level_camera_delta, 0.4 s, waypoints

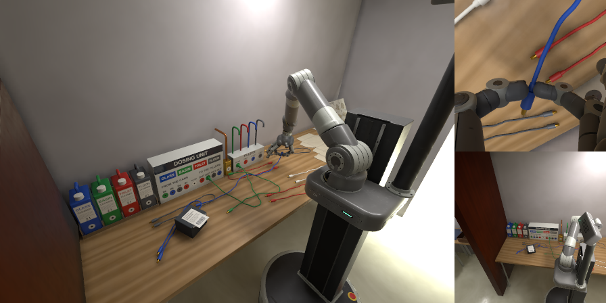R 378 731 1260, -5 99 10, -98 -7 18, 5, tips 0 -14 158, 30 95 176, 0 14 160, -30 95 176. Base. Camera 841, -1 48 88, 100 1 0

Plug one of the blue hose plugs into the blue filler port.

R445497454500453500495t500517489i500501500m500472481r500500500
